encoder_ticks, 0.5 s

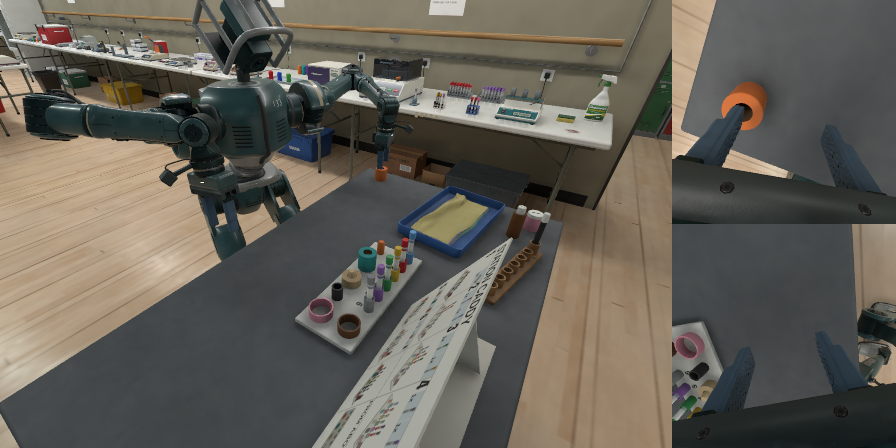R joints 127 57 -117 117 -79 80 -54, 428 -243 913, 18 0 -98, -92 -35 -17, 60. L joints 69 121 -75 136 96 -80 49, 211 444 831, 1 0 -100, 55 -83 1, 76. Torso joints 256. Base. Camera 1098 -404 1333, -68 49 -55, 57 82 1
3492,2693,715,3381,1150,2954,1428,60,2836,3425,1197,3591,3135,1138,2606,76,256,0,0,2048

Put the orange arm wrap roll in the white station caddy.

3492,2693,715,3381,1150,2954,1429,60,2833,3522,1129,3574,3126,1191,2499,76,256,0,0,2048
